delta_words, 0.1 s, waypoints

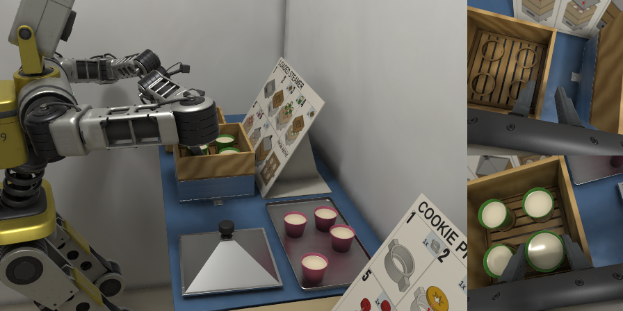R -93 575 1169, 50 86 8, 16 0 -99, 55. L -150 588 1405, 48 87 7, 14 0 -99, 34. Base. Camera 703, 0 45 89, 100 0 0

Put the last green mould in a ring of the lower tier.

R down 1 tipaway 0 close 2 L left 1 up 1 near 1 B500500500
